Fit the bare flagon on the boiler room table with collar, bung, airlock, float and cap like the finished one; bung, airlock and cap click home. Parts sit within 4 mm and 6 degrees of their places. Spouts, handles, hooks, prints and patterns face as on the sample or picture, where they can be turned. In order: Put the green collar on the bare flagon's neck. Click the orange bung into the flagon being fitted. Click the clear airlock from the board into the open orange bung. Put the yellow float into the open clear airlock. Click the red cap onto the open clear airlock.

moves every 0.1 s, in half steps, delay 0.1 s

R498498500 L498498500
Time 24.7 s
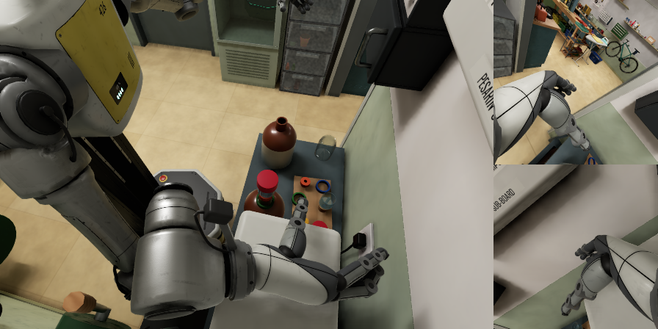C558 R530585276564537567571503430104t509490633i525612635m507613635r489613631e439645271 L538587448550543425427474436104t509510633i525388635m506387635r489387631e438611511

Li499500500m500502500
Li497500500m499521498r500511501
Li494500500m499547484r499545493
Li493500500m500558458r499563468
Lm501541454r500553443
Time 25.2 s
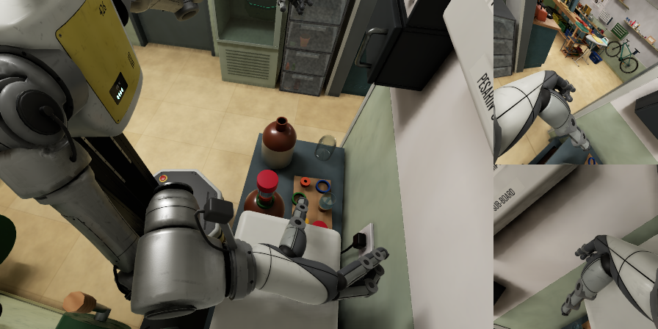C558 R530585276564537567571503430104t509490633i525612635m507613635r489613631e439645271 L538587448550543425428474436082t509510633i519388634m505436617r488432622e438611511

Li497500500m501517467r501524450
Lm501504487r501505473
Lm500501493r501500492
Lt500498501i500503501m500500495
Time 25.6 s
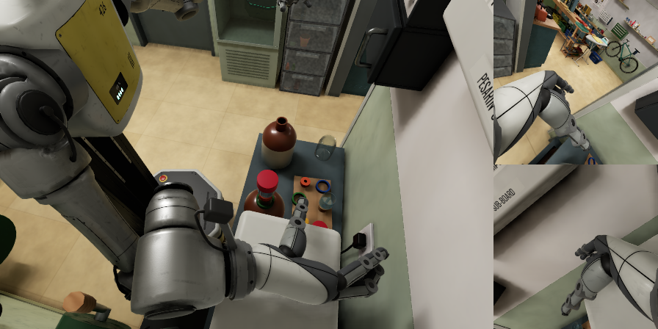C558 R530585276564537567571503430104t509490633i525612635m507613635r489613631e439645271 L538587448550543425428474436073t509510633i516388634m507453584r489457572e438611511

L499500488500502494500t501494501i500507501
L500502470499506484500t501491501i500510501
L503508450493512476500t502490500i500510500
L505512434484520469500t501493500i500510500
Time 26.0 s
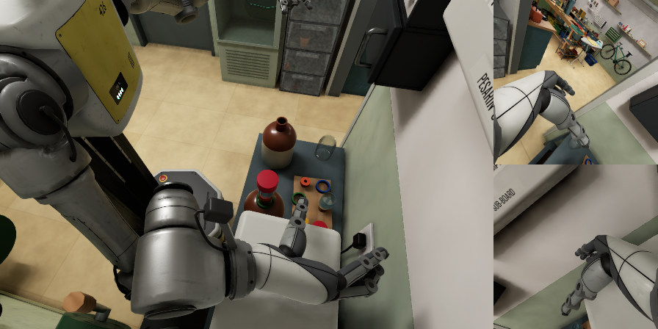C558 R530585276564537567571503430104t509490633i525612635m507613635r489613631e439645271 L539588442551536422422480440060t510501635i516399636m506453580r489457572e437617507

L506518422467528470500i500510500
L508522418451532477500t501498499i500505500e484588423
L508524426437532489500t501494500i500504500e488586413
L508524432428530498500t502491500e493582404
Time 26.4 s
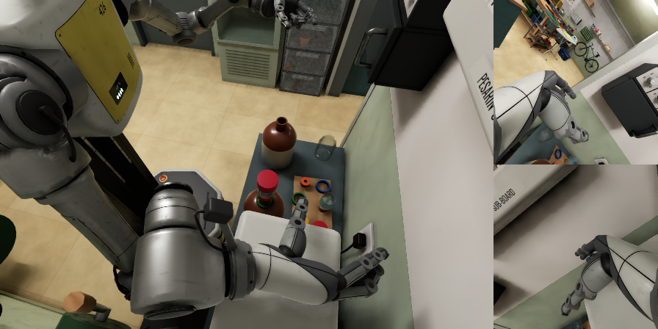C558 R530585276564537567571503430104t509490633i525612635m507613635r489613631e439645271 L540591424535499406408478466050t511496634i516407636m506453580r489457572e434635492

L507524438426526506500t500496500i500507500r500500499e496580388
L507522440425524514500t500483499i501521498m500500497r500500497e497578370
L503522442425522520500t500500499i500499500m500501500r501500500
L501522444425518524500t500498500i500497500m500500501r500500501
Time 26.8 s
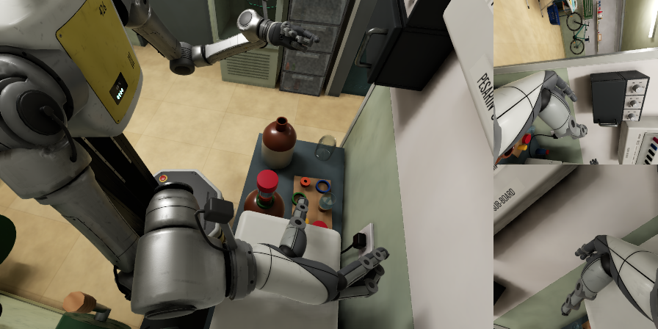C558 R530585276564537567571503430104t509490633i525612635m507613635r489613631e439645270 L542594411520450416408460501030t513483634i517421635m506453579r489457570e432651466

L499520446428516528500t499505500i499488500e482538385
L499516446430516532500e482520429
L497516448432516537500i500497500e480510467
L495518452434514543500t500501500e478510467
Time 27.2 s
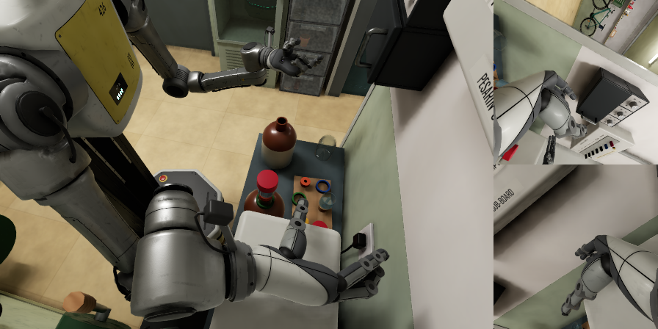C558 R530585275564537567571503430104t509490633i525612635m507613635r489613631e439645271 L542597401528419449422449537041t512488634i516410635m506453580r489457571e428656449

L494516454435514547500e478510457
L493512452437514547500
L493510452441514549500
L492510456443512551500
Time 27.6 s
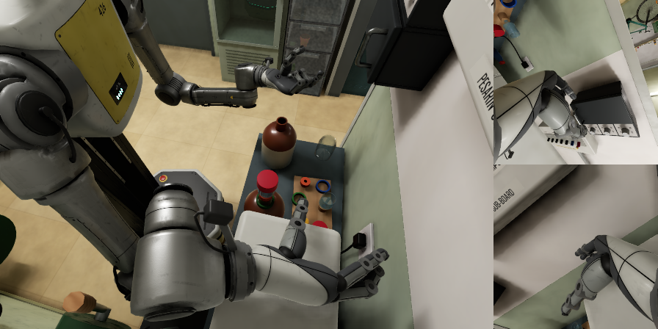C558 R530585275564537567571503430104t509490633i525612635m507613635r489613631e439645271 L542600391555418485447451569042t512489634i516409635m506453580r489457571e424658441

L494508458443512555500
L494506458445514557500
R498498502 L494508458449514557500
L494510460451514560500
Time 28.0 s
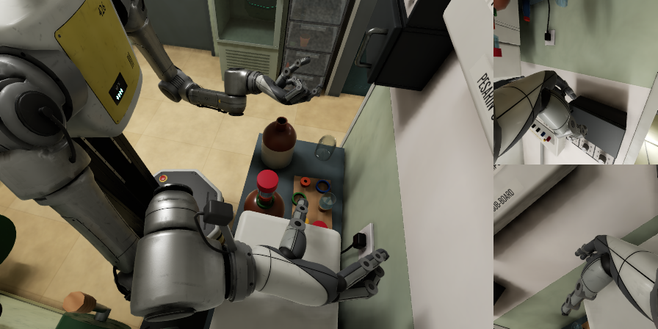C558 R530585275564537567571503430104t509490633i525612635m507613635r489613631e439645271 L543603382585447507472468591042t512489634i516409635m506453580r489457571e431656447

L494508460455514564500
L496508460457514566500
L498512458458512568500e559488473
L498512456460512568500e569480478
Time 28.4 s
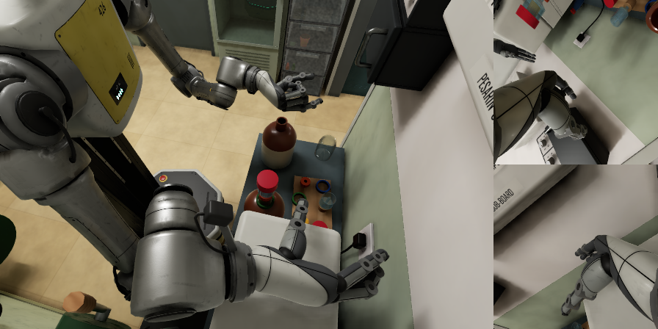C558 R530585275564537567571503430104t509490633i525612635m507613635r489613631e439645271 L543608374599490509490489599042t512489634i516409635m506453580r489457571e440654448

L498516454466512570500e583470488
L502522454470510573500e591462493
L505528450476508573500e589458487
L505536444482504573500e587452482
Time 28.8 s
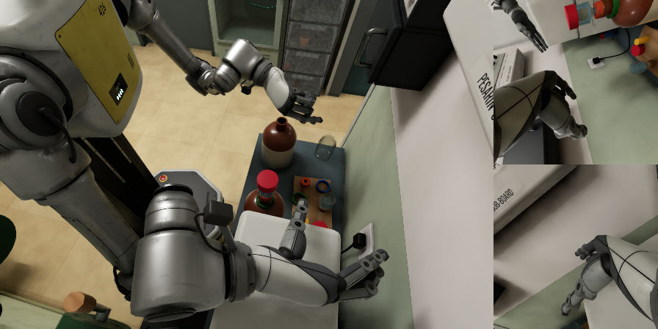C558 R530585275564537567571503430104t509490633i525612635m507613635r489613631e439645271 L543616361587549496497513599042t512489634i516409635m506453580r489457571e461646443

L503550434490500570500e583450478
L504566428501494562500e576450472
L502582430508490544500e567450479
L499594436513486527500e555456485
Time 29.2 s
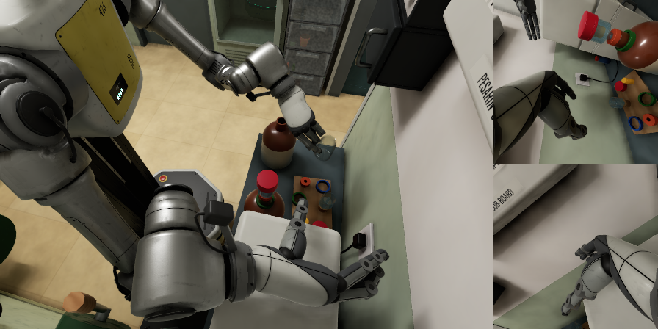C558 R530585275564537567571503430104t509490633i525612635m507613635r489613631e439645271 L543632346558582499487511599042t512489634i516409635m506453580r489457571e478635437

L499606448515486513500e537470486
L496614458512488503500e505496476
L495614472506492498500e475522475
L493612484502496498500e463532482
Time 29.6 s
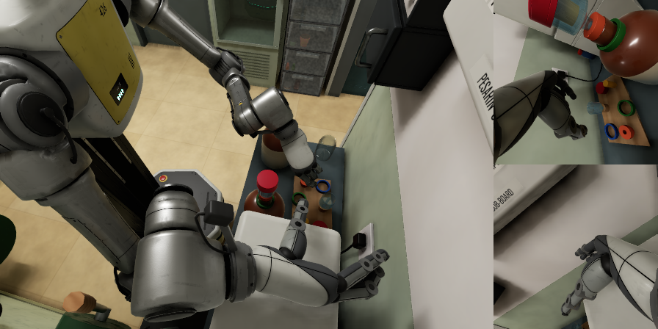C558 R530585275564537567571503430104t509490633i525612635m507613635r489613631e439645271 L543656336552585513476500597042t512489634i516409635m506453581r489457571e480634432

L494600494
L496586500
L496568504
L496548504
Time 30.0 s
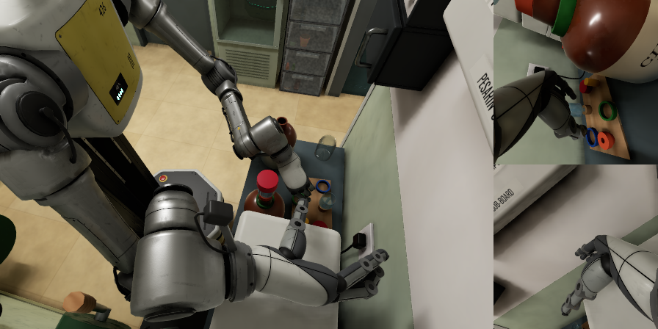C558 R530585275564537567571503430104t509490633i525612635m507613635r489613631e439645271 L542674335552584513476500597042t512489634i516409635m506453581r489457571e474638431

L496528504
hold
hold
hold
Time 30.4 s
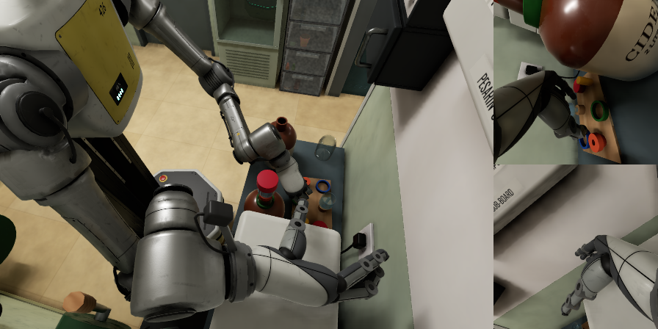C558 R530585275564537567571503430104t509490633i525612635m507613635r489613631e439645271 L542679336552584513476500597042t512489634i516409635m506453581r489457571e471640431

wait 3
L498496504
hold
hold
L498500502
L496514502
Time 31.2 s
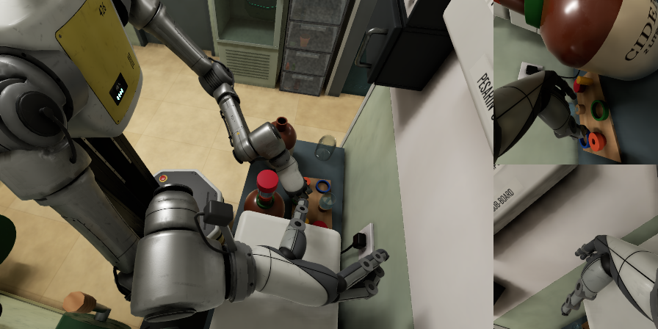C558 R530585275564537567571503430104t509490633i525612635m507613635r489613631e439645271 L542679336552584513476500597042t512489634i516409635m506453581r489457571e471640431

L496532502
L498546502
L498552502
L498544502
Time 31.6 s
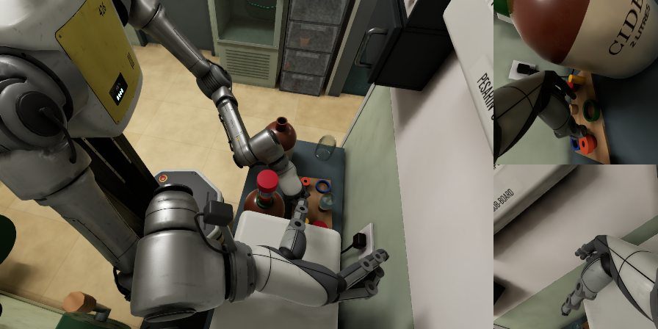C558 R530585275564537567571503430104t509490633i525612635m507613635r489613631e439645271 L542687336552584513476500597042t512489634i516409635m506453581r489457571e469642431

L498532502
L498516502
hold
hold
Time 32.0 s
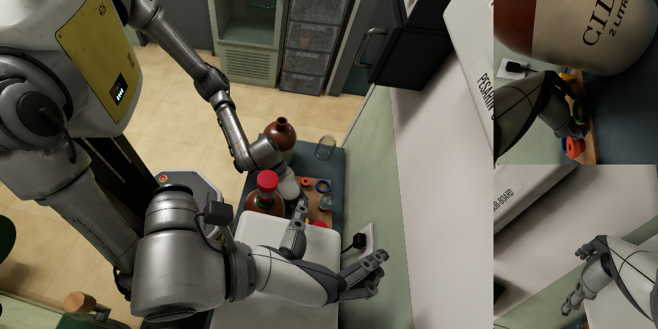C558 R530585275564537567571503430104t509490633i525612635m507613635r489613631e439645271 L542693336552584513476500597042t512489634i516409635m506453581r489457571e467643429

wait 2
Lt500499500i500504500
Lt501497500i500505500
Li500505500
Li500505500
Lt501498500i500505500
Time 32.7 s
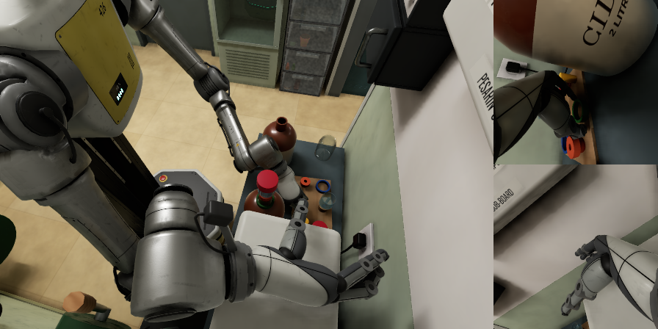C558 R530585275564537567571503430104t509490633i525612635m507613635r489613631e439645271 L542693336552584513476500597037t512487634i516414635m506453581r489457571e467643429

Li500505500
Lt501498500i500505500
Lt501497500i500505500
Li500505500
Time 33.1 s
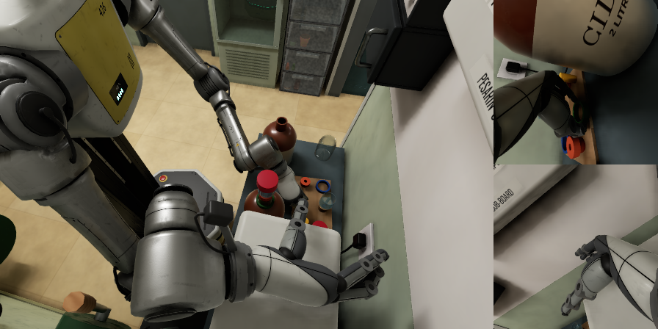C558 R530585275564537567571503430104t509490633i525612635m507613635r489613631e439645271 L542693336552584513476500597033t513485634i517419635m506453580r489457571e467643429

Lt500498500i500502500
Lt500493500i500507499m500500498r500500498
Lt501488499i501511498m500500496r500500497
L500486502t500487498i501512497r500500497
L498462504t501485498i501514497m500500497r500500497
L495436512500506500500t501486498m500500497r500500497
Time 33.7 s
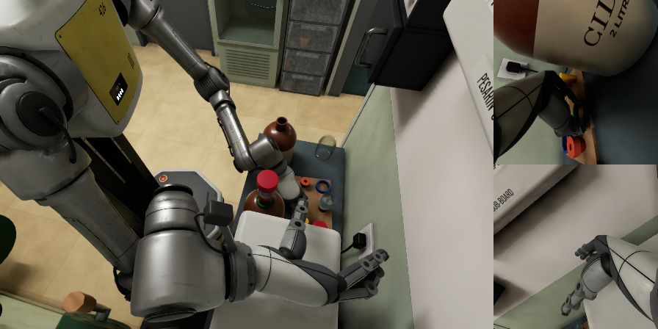C558 R530585275564537567571503430104t509490633i525612635m507613635r489613631e439645271 L542692336552584513476500597029t513483634i517422635m507453577r489456569e467643429

L493414524502516500500t501486498m500500497r500500497
L488402535500524500500t501486498m500500497r500499497
L484398547500530500500t501486498m500500497r500499497
L481402557500534500500t501486498m500500497r500499497
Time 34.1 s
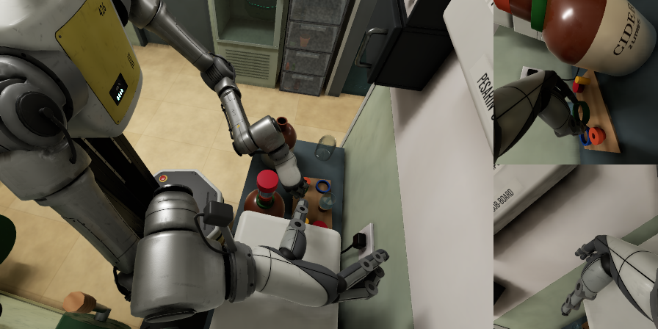C558 R530585275564537567571503430104t509490633i525612635m507613635r489613631e439645271 L540673342554584506489500599029t513483634i516422635m507453573r489456565e477635445

L481408561500538502500t500486498m500500497r500499497
L481412565500540502500t500486498m500500497
L478416571500538502500t500486498m500499497r500499498
L476422577502538502500t500486498r500499499
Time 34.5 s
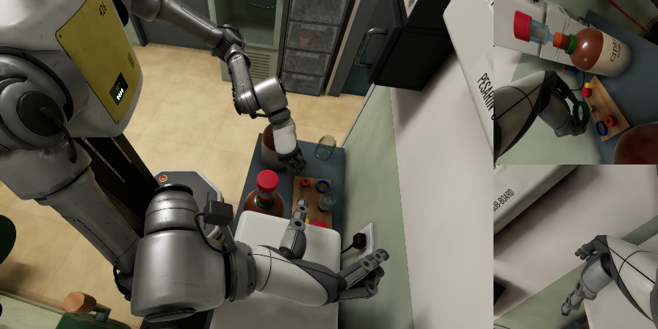C558 R530585275564537567571503430104t509490633i525612635m507613635r489613631e439645271 L536653354554583490518500598029t513483634i516422635m507452569r489455561e486616468

L474428585502538502500t500486498r500499499
L471438591500534504500t500486498
L471452597500528504500t500486498
L473472589500520502500t500486498
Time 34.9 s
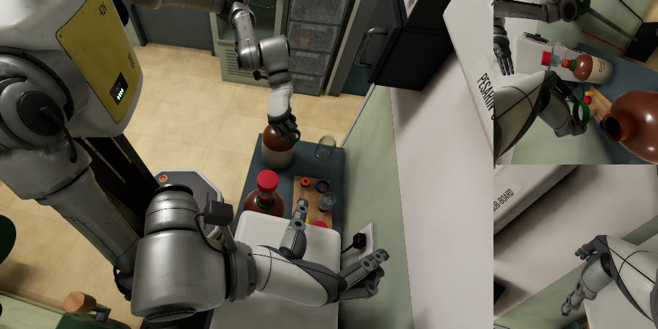C558 R530585275564537567571503430104t509490633i525612635m507613635r489613631e439645271 L530639372550584477543500590030t513483634i516422635m507452568r489454560e485593490

L476492571t499486498
L484502545t499486498i502514497
L493502520t499486498
Lt499486498
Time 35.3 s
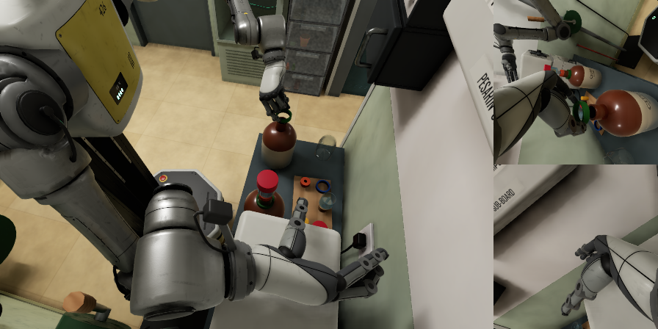C558 R530585276564537567571503430104t509490633i525612635m507613635r489613631e439645271 L526637385548584474548500588030t513483634i516422635m507452568r489454560e480587498

Lt499486498
Lt499486498
Lt499486498
Lt499486498
Lt499486498
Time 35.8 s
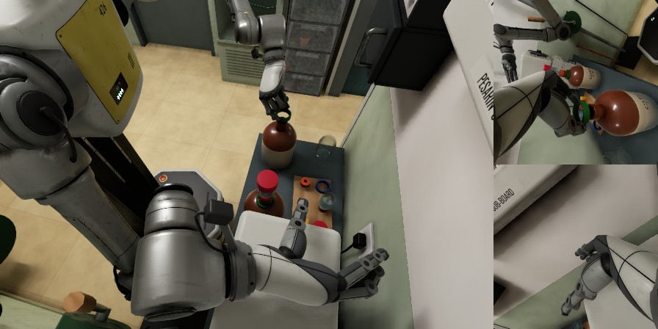C558 R530585276564537567571503430104t509490633i525612635m507613635r489613631e439645271 L526637385547584474548500588030t513483634i516422635m507452568r489454560e480587498

Lt499486498
Lt499486498
Lt499486498
L498500500t499486498
Lt499486498
Lt499486498
L498498500t499486498
Lt498486498
Lt498486498
L496506500502500500500t498486498
L494514498504500498500t498486498
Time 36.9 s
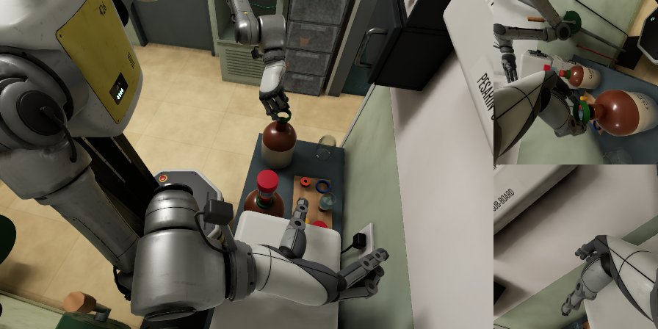C558 R530585276564537567571503430104t509490633i525612635m507613635r489613631e439645271 L526637385547584474548500588030t513483634i516422635m507452568r489454560e480587498

L496518498t498486498
L496518500t498486498
L496516502t498486498
L498514502t498486498
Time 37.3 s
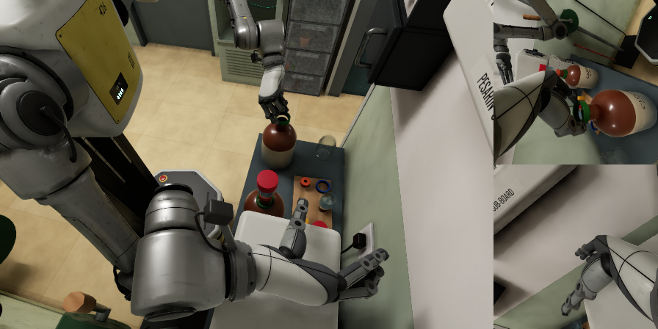C558 R530585275564537567571503430104t509490633i525612635m507613635r489613631e439645271 L525642385548584476548498588030t513483634i516422635m507452568r489454560e480590497

L500518500t498486498
L500526500t498486498
L498530500t498486498
L496528502t498486498
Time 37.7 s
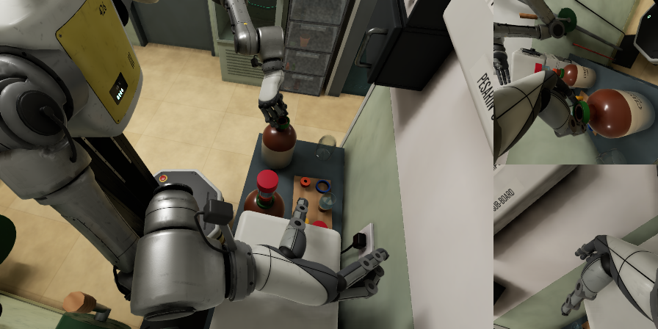C558 R530585275564537567571503430104t509490633i525612635m507613635r489613631e439645271 L526647385548584476548498588030t513483634i516422635m507452568r489454560e479593496

L498518502t498486498
L498510500t498486498
Lt497486498
Lt497486498
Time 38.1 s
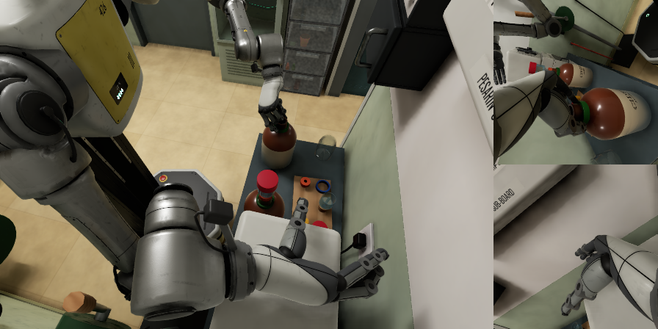C558 R530585276564537567571503430104t509490633i525612635m507613635r489613631e439645271 L525651385548584476548498588030t513483634i516422635m507452568r489454560e478595496

Lt497486498
Lt497486498
Lt497486498
Lt497486498
Lt498489498i502510498
L498500500t499496500i500504500
Lt500501500i499500500
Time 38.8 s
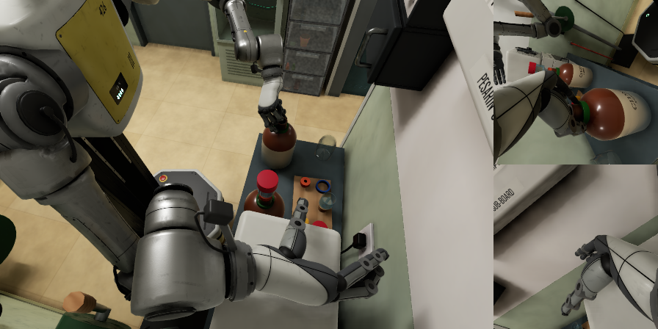C558 R530585275564537567571503430104t509490633i525612635m507613635r489613631e439645271 L525651385548584476548498588030t513483634i517422635m507452568r489454560e478595496

Li500499500
L498500502t500501500i500499500
hold
L498494500t500503500i500497500
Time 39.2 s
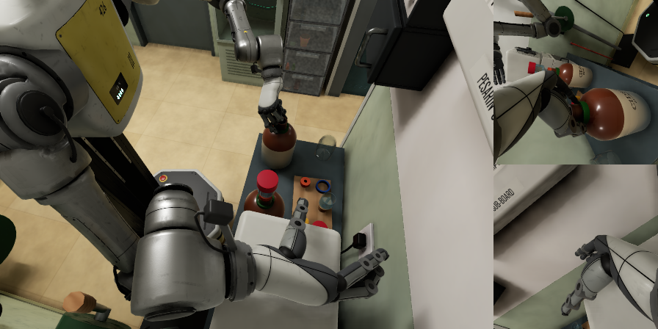C558 R530585275564537567571503430104t509490633i525612635m507613635r489613631e439645271 L525651385548584476548498588033t513485634i516420636m507452568r489454560e478595496

L498474498t499505500i500492500m500501504r500501503
L504456492500502500500t499504500i500492500m500501506r500501506
L524462467502508502500t500501500m500500506r500501507
L543482440504512504500t500498500m500500507r500501506
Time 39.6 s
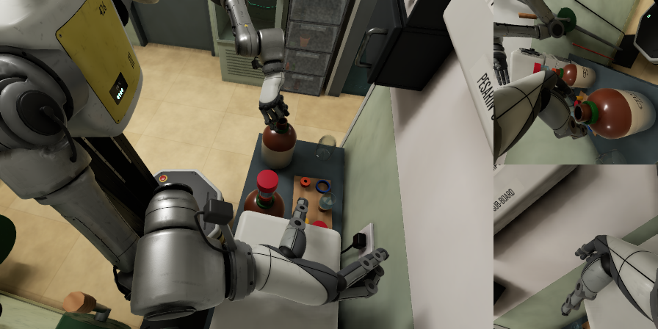C558 R530585276564537567571503430104t509490633i525612635m507613635r489613631e439645271 L528644382547585475550498586041t512489634i516412636m507452573r489455565e483591494

L554514427504516506500m500500506r500501505
L556542427504520506500m500501505r500501504
L552560433506522506500r500501502
L547568438506522506500
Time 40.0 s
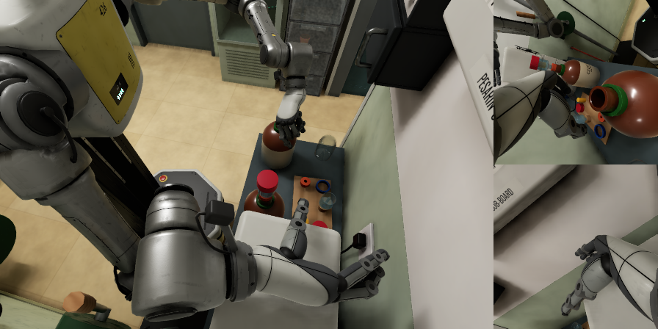C558 R531585275564537567571503430104t509490633i525612635m507613635r489613631e439645271 L540653366538588472562498578038t512487634i516412636m507453580r489456571e497592473

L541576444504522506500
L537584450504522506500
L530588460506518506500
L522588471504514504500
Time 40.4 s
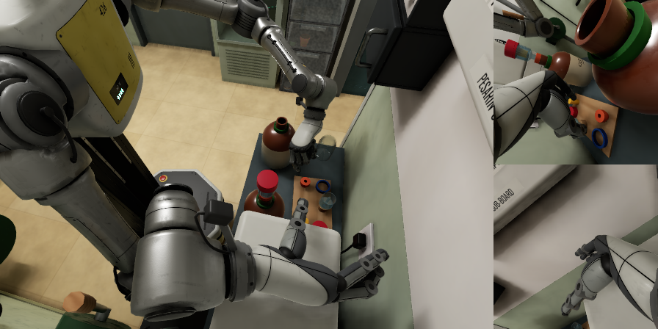C558 R530585275564537567571503430104t509490633i525612635m507613635r489613631e439645270 L548671354528591469574500567038t512487634i516412636m507453580r489456571e502601450

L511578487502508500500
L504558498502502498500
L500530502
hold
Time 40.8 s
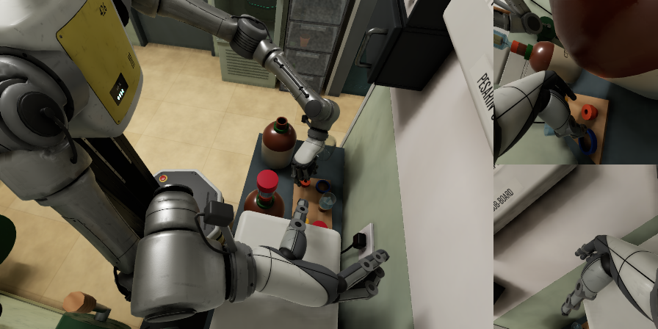C558 R530585275564537567571503430104t509490633i525612635m507613635r489613631e439645270 L550685352526591469577500564038t512487634i516412636m507453580r489456571e500607439

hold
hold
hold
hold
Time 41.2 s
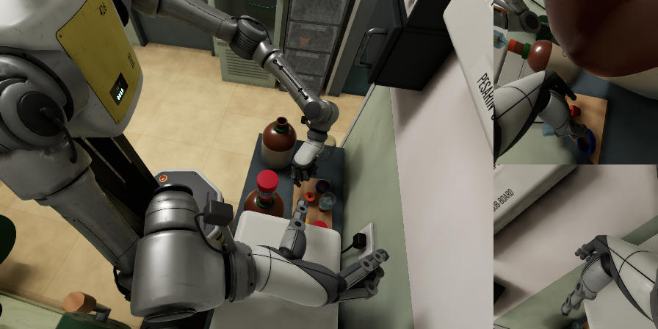C558 R530585275564537567571503430104t509490633i525612635m507613635r489613631e439645271 L550685352526591469577500564038t512487634i516412636m507453580r489456571e500607439

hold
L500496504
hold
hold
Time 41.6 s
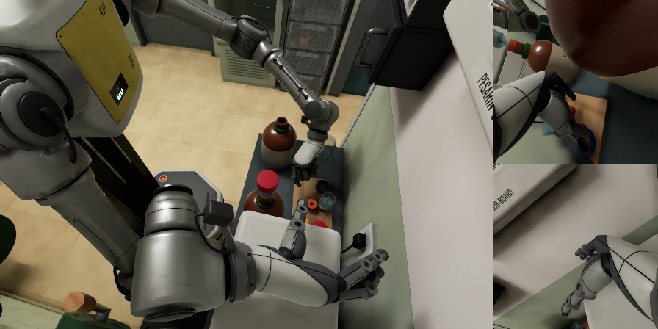C558 R530585275564537567571503430104t509490633i525612635m507613635r489613631e439645271 L550684352526591469577499564038t512487634i516412636m507453580r489456571e500607439

hold
L496474502500498500500t500499500i500503500e508484508
L496448500500492500500t501496500i500505500e511472527
L498432496498480496500t501492500i500505500e510470543
L499428490496470494500t499502500i500501500e505470548
